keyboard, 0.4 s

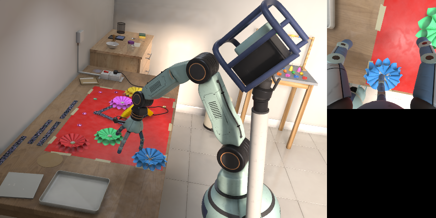R -66 875 1306, -21 98 -3, 35 11 93, 142, tips 0 -79 147, 77 45 143, -61 35 150. Base. Camera 1722, 6 45 89, 99 -13 0

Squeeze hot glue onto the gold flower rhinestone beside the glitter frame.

> x7 thumb 0 2 1 middle 7 -5 1
